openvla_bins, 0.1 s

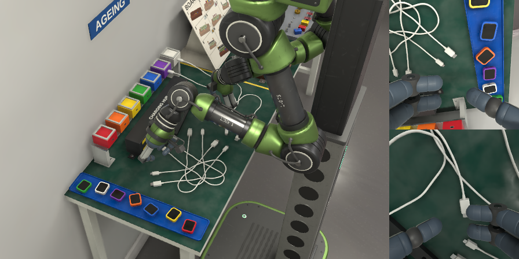R 91 -85 1786, -3 65 76, 60 61 -51, 25, tips 0 -22 129, 12 21 131, -12 21 131. L -112 78 1477, -14 58 80, -69 52 -50, 25, tips 0 22 130, 12 -21 131, -12 -21 131. Base. Camera 1292, 0 -69 -72

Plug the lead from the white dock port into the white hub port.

128 132 132 128 127 127 51 128 128 128 128 128 128 128 128 128 128 128 128 128 128 128 51 128 128 128 128 128 128 128 128 128 128 128 128
